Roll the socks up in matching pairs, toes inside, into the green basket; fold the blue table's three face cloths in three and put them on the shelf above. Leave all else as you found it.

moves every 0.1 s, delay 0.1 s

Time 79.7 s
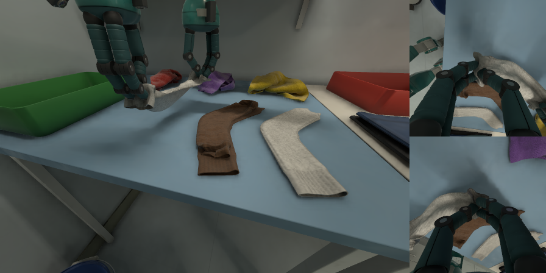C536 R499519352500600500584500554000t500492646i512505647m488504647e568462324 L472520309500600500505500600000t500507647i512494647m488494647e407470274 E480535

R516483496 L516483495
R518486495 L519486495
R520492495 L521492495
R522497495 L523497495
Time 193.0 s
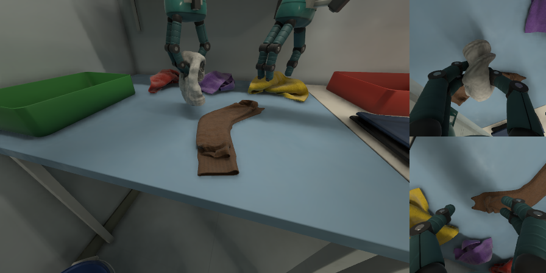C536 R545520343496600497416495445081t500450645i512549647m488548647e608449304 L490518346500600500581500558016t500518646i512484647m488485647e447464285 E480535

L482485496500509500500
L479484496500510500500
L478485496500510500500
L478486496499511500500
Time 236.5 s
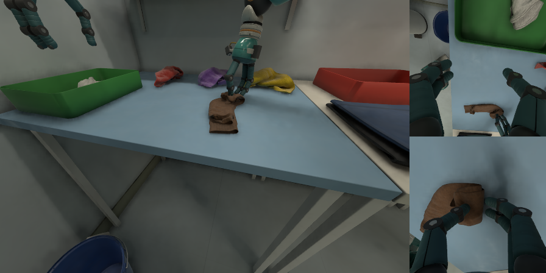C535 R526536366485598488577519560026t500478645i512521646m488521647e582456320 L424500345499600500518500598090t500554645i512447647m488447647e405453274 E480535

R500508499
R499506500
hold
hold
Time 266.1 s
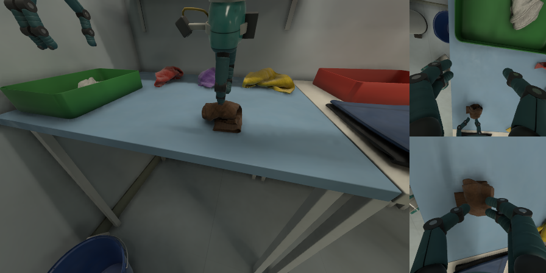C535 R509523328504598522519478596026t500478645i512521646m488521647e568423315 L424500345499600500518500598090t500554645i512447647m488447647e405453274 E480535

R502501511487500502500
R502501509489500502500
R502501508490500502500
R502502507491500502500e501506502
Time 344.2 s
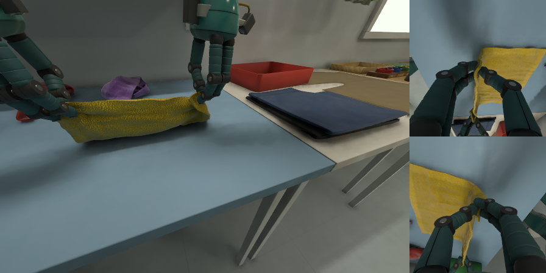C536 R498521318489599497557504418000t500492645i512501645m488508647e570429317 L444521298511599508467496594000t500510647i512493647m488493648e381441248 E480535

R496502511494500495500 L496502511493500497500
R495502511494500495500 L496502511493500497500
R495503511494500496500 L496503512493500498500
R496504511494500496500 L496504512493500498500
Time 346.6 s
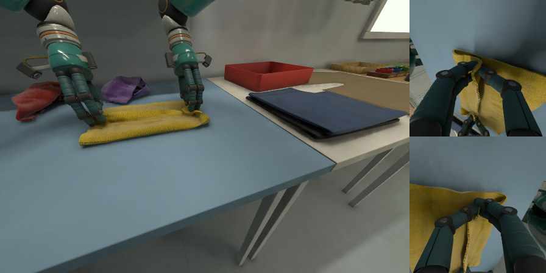C536 R490536338518588456551453428000t500493645i512501645m488509647e535459321 L437537319529588461471547583000t500509646i512493648m488493648e404465272 E480535

hold
hold
hold
R501500503501501501500t500506497i500499499m500494497 L499499503502500501500t500492496i500506497m500506496
R501499506503502502500t500495499i500509501m500503499 L499498505504500502500t500502498i500496499m500496498
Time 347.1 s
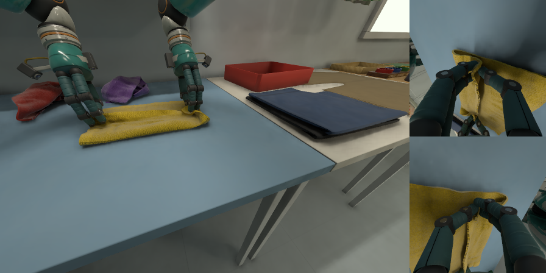C536 R490536339517588456550454427000t500493645i512501645m488509647e535459321 L437537320528588462470546584000t500509646i512493648m488492648e404465272 E480535

R500498506504502503500t500484500i500520501m500513499 L498498505504500502500t500514499i500485499m500486499
R500498505504501503500t500480501i500523501m500517500 L498498504504500501500t500518500i500482500m500483500
R499498505504501502500m500515500 L498498504505500501500i500485500m500485500
R499498504504502502500m500508500 L499498504505500502500m500492500
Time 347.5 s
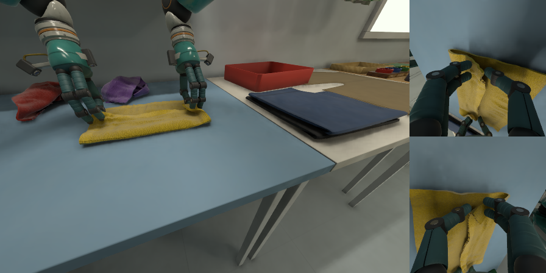C536 R490536341513591461550460423030t500475646i512523646m488524647e538456322 L436536322526591468469540587031t500525646i512477647m488477647e402463271 E480535

R500498504504502503500m500503500 L499498504504500502500t500502500
R500499505504502503500 L499498504504500501500
R499499505504502502500 L498499504504500501500
R498499504504501502500 L498499504504500501500
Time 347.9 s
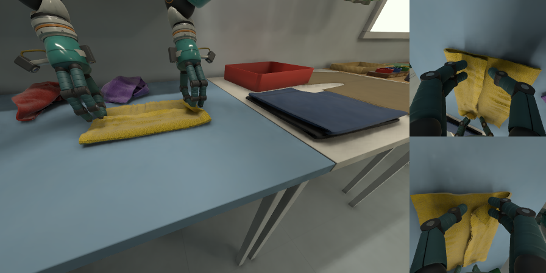C536 R489535343509594466549466420036t500473646i512526646m488526646e541454322 L435535323525593473469534589036t500527646i512474647m488474647e401461270 E480535

R498499504504501503500 L499499504505500502500
R499499504504502503500 L499498504505500502500
R499499505504502502500e504493500 L498499505504500501500
R499499505504502502500e502493500 L498499505504500501500e498494499
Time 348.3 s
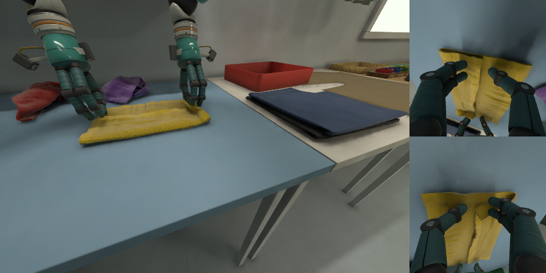C536 R489535345504596472548474416036t500473646i512526646m488526646e544452323 L434535326522595480468527591036t500527646i512474647m488474647e399460269 E480535

R498497503503501502500 L499498504503500502500
R498494502503502501500 L500495502503500503500
R498493502504503500500 L500492502503500504500
R497490503505503500500 L499489504504500504500
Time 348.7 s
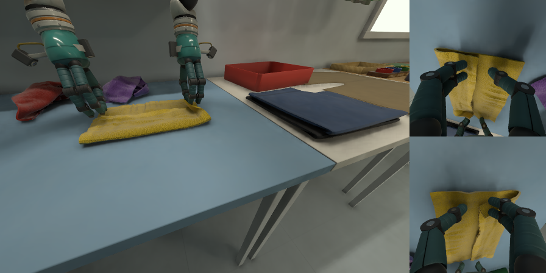C536 R488533347502597477546479414036t500473646i512526646m488526646e545448323 L434533327518597484467521592036t500527646i512474647m488474647e398456268 E480535

R496488504506504500500 L499489506504501505500
R496489506506504500500 L499489507504501506500
R497491507506504500500 L499491508503500505500
R497492508506504500500 L499492510503500505500
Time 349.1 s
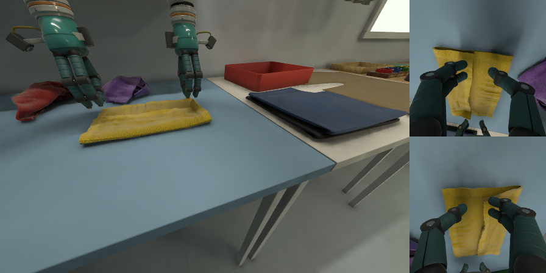C535 R486528349501599486541487410036t500473646i512526646m488526646e546444322 L433528330510599490466513593036t500527646i512474647m488474647e400452269 E480535

R497493509505504499500 L498494510503501505500
R497494509504504499500 L497494511503501504500
R498496509504503499500 L497495510502500503500
R498497509503502500500 L498497509501500503500
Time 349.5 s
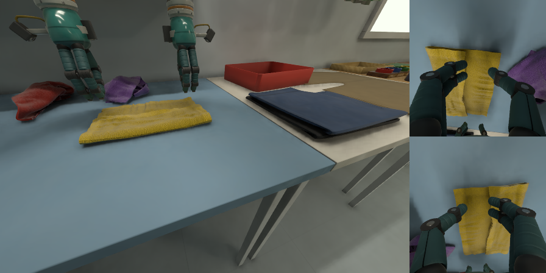C535 R485526353501600492536492407036t500473646i512526646m488526646e544442321 L432526334505600494467508594036t500527646i512474647m488474647e402450270 E480535

R498498506502502500500 L498499508501500502500
R499499504 L499500506501500501500
hold
hold
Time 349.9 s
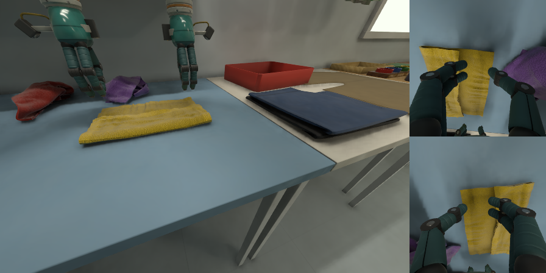C536 R485525355501600495534494406036t500473646i512526646m488526646e543442321 L432525337502600495466506594036t500527646i512474647m488474647e405450272 E480535

hold
R499502501 L500501501
R498505503 L499504503
R497508505 L498507504
R497510506 L498509505
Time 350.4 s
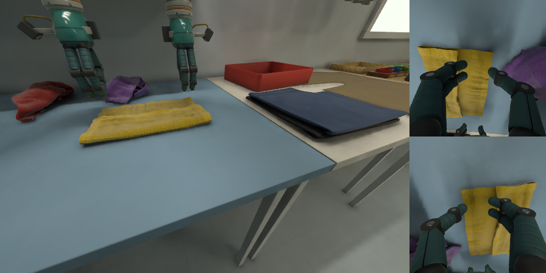C535 R484527357501600495534494406036t500473646i512526646m488526646e542444321 L431527338502600495466506594036t500527646i512474647m488474647e405452273 E480535

R497511506 L499511505
R498511506501500500500 L499512504
R498512505 L498512504
R498512503 L499513503
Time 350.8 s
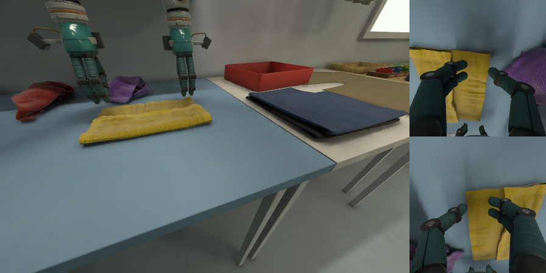C536 R483531359502600495534495406036t500473646i512526646m488526646e540447321 L431531340502600495466506594036t500527646i512474647m488474647e407454274 E480535

R498512503 L499513502
R499512502 L499512501
R500511500 L500512501
R500510500 L500511500
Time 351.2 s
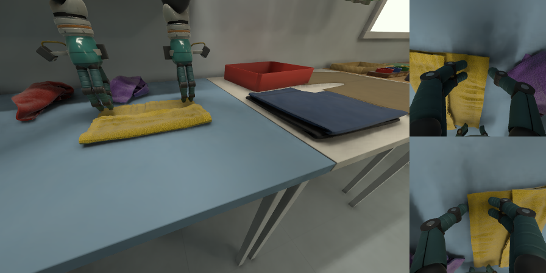C536 R482536360501600495534495406036t500473646i512526646m488526646e538451322 L430536341502600495466506594036t500527646i512474647m488474647e408458274 E480535

R500508500 L500508500
R500505500 L500505500
hold
hold
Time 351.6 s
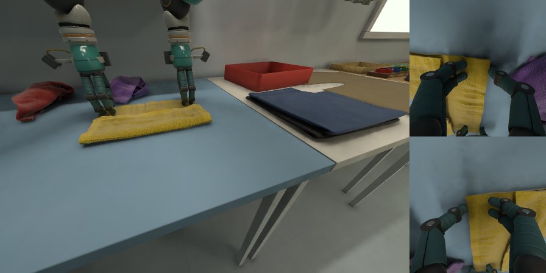C535 R482539360501600495534495406036t500473646i512526646m488526646e537453322 L430540341502600495467505594036t500527646i512474647m488474647e409460275 E480535

Rm500499500
Ri500500501
L500501501
L500502501
L500503500
hold
R500503500
hold
Lm500500499
Rt500504500i500495500m500496500 Lt500496500i500504500m500504500
R501503499t500505500m500495500 Lt500495500i500505500m500505500
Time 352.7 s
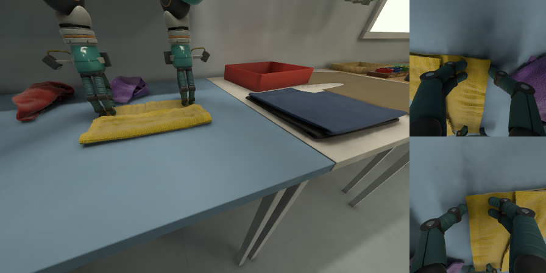C535 R482539360501600495534495406036t500473646i512526647m488526646e537453322 L430540341502600495467505594036t500527646i512474646m488474646e409460275 E480535

Rt500505500i500495500 L500502499t500495500
R501503499499500499500t500505500i500495500m500495500 L500502498499500500500t500495500i500505500m500505500
R501503498t500505500i500495500 L501502497t500495500i500504500m500505500
R502503497t500505500i500495500m500495500 L501502497t500495500i500504500m500505500
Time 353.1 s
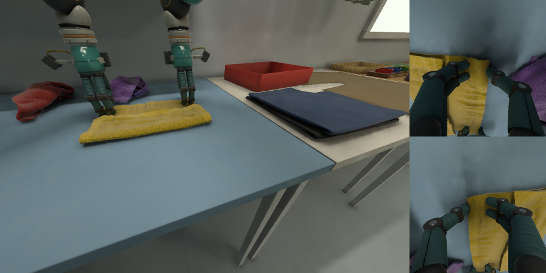C535 R482539359502600495534494406025t500479646i512520647m488521646e537453322 L431540340502600494467506594024t500521646i512479646m488480646e409460275 E480535

R502503496499500500500t500505500i500495500m500496500 L501502497t500495500i500504500m500505500
R502503497t500505500i500495500m500496500 L501502497499500500500t500495500i500504500m500505500
R502503497t500505500i500496500m500496500 L501502497t500495500i500503501m500504500
R502503497t500505500i500496500m500496500 L501502497t500495500i500503501m500505500
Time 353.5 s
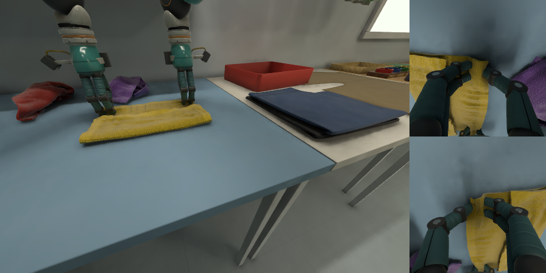C535 R483539358502600494534494406014t500484646i512515646m488515646e538452322 L431540339502600494466507594014t500515646i512485646m488485646e408460274 E480535

R502503497499500499500t500505500i500496501m500496501 L501502497t500494499i500504500m500505500
R502503497t500505500i500496501m500497501 L501502497499500500500t500499499i500505500m500505500
R502503496t500505500i500496501m500496501 L501503497t500499499i500506500m500506500
R502503497499500500500t500506500i500495500m500495500 L501502497i500505500m500505500
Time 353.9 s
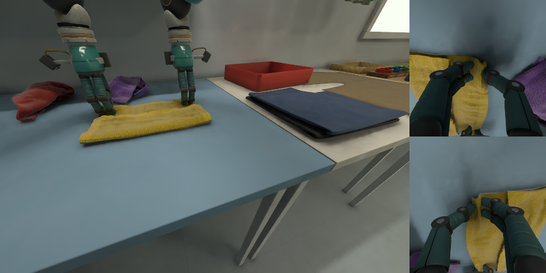C535 R483539357502600493534493406004t500489646i512509647m488511647e539451322 L432540338502600493466507594008t500513646i512488647m488489647e407459274 E480535

R502503497t500506499i500495500m500495500 Li500505500m500505500
Rt500502499i500494500m500494500 L500502499499500499500i500505500m500506500
R501504499499500499500i500494499m500493499 Li500506500m500506500
Ri500498499m500492499 L500503500i500506499m500507499
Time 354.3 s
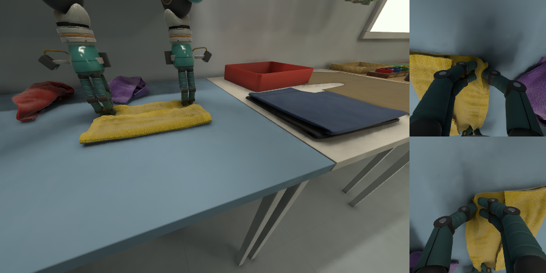C535 R484538356502600493534492406002t500489647i512507647m488509648e539451322 L432539337503600492466508594006t500515646i512492647m488493647e407459274 E480535

Rt500506497i500497498m500496498 Li500507499
Rt500510496i500494497m500494497 Lt500496499i500504498m500504498
Rt500512495i500493497m500493496 Lt500492497i500506497m500507497
Rt500511496m500493497 Lt500491497i500507497
hold
R501502500 L499501500
R501500500 L499499500
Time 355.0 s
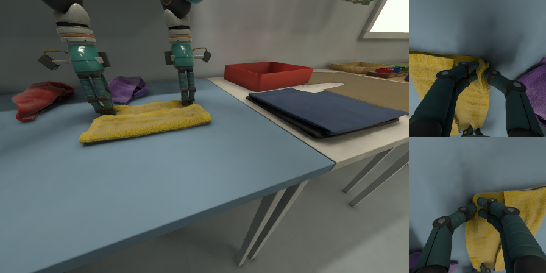C535 R484538356503600492534492406001t500489646i512506647m488507647e539451322 L432539337503600492466509594003t500515646i512494647m488495648e407459274 E480535

R501496499501500500500 L500495500501500501500
R501492499502500501500 L500490499502500501500
R501490498503500501500 L501488498503500501500
R501490496504500501500 L501489497504500502500
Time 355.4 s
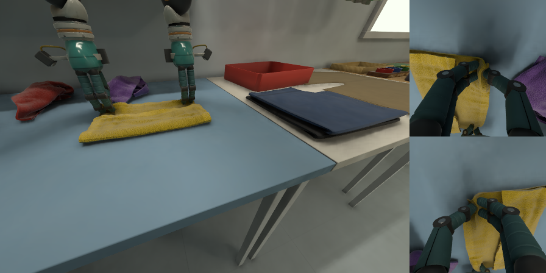C535 R486536355502600494533494406000t500489646i512506647m488507647e543448321 L434536336502600494467507594003t500515646i512495647m488495648e407456273 E480535

R502490495506500502500 L501491495506500502500
R502490495507500503500e511480498 L502491494507500502500
R503491493507500503500e510479497 L503491493507500503500
R502492492507500503500 L503492493507500503500m500507497
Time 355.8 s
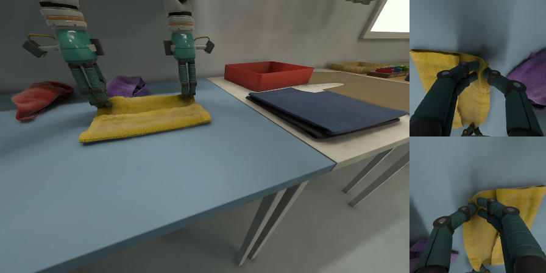C536 R485532354499600502534502406000t500489646i512506647m488507647e545442321 L432533335500600502466498594003t500515646i512495647m488495648e401452270 E480535

R503493492507500502500 L503493492507500502500e491485491
R503493491506500502500 L503494491507500502500
R503494490506500502500 L503494490506500502500
R504497490506500502500 L504496490506500502500
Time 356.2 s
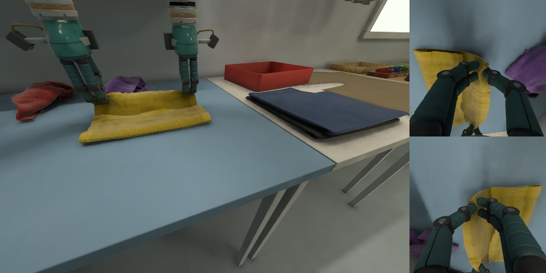C536 R486529350495599513533514407000t500489647i512506647m488506647e550433319 L434529331495599514467485593003t500515646i512495647m488496648e396445265 E480535

R504496490506500503500 L504496490506500502500
R504497489506500503500 L503498490506500502500
R504499489507500502500 L504499489507500503500m500507497
R503500489507500502500 L504500489507500503500
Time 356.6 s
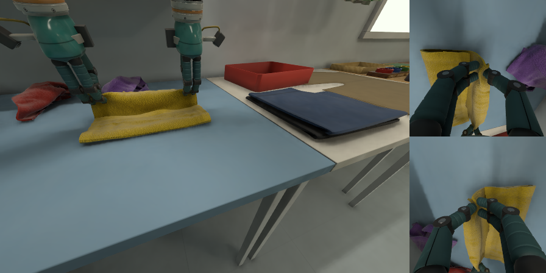C536 R488527345492597523532525409000t500489647i512506647m488506647e552427318 L435528327492597523467476591003t500515646i512495647m488496647e393442262 E480535

R504502489507500502500 L504502489507500503500
R504504489507500503500 L504504489507500502500
R504505489507500503500e505502501 L504505490507500502500
R503505490506500502500e506507503 L503506490507500502500e500498499
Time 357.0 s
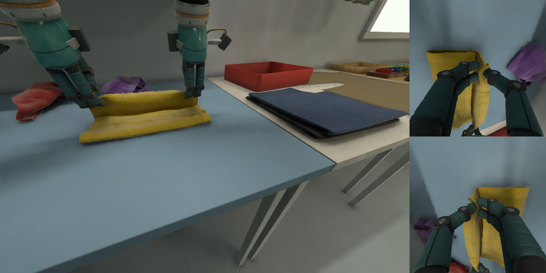C535 R489528341489594532531534411000t500489647i512506647m488506647e553425317 L437528323488594532469466588003t500515646i512495647m488496647e392441260 E480535

R503506491506500502500e503507503 L503507490506500502500e499499499
R503507491506500502500e500504502 L504506492506500502500
R503509491505500502500 L503508492505500502500
R502509493504500502500 L503509493504500502500
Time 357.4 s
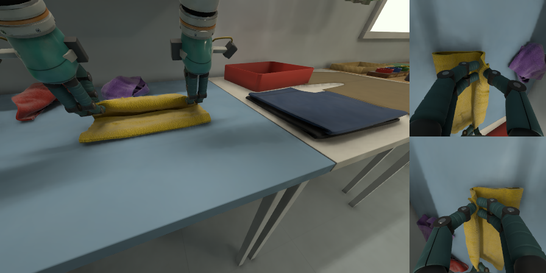C536 R490530338486590541530544415000t500489647i512506647m488506647e554427318 L438531319486590541470456585003t500515646i512495647m488496647e391441260 E480535

R502508494503500502500 L502508495503500501500
R501508495503500501500 L502508495503500501500
R501506497 L501507496
R501505498501500500500 L500505498
